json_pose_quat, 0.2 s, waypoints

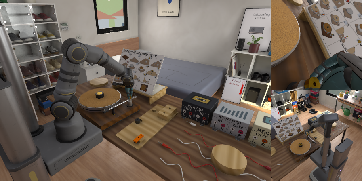R 471 -13 907, -2 -1 -100, 85 53 -2, 17, tips 13 24 104, 18 53 105, 4 54 105. Base. Camera -204 -683 1417, 67 60 -44, 66 -75 -2
{"arm": {"position": [0.471, -0.013, 0.907], "rotation": [0.006, -0.484, -0.875, 0.007], "gripper": 0.017, "thumb": [0.013, 0.024, 0.104], "index": [0.018, 0.053, 0.105], "middle": [0.004, 0.054, 0.105]}, "base": [0.000, 0.000, 0.000]}

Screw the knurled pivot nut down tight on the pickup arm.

{"arm": {"position": [0.471, -0.014, 0.906], "rotation": [0.003, -0.655, -0.755, 0.006], "gripper": 0.002, "thumb": [0.015, 0.042, 0.097], "index": [0.017, 0.043, 0.102], "middle": [0.004, 0.046, 0.102]}}
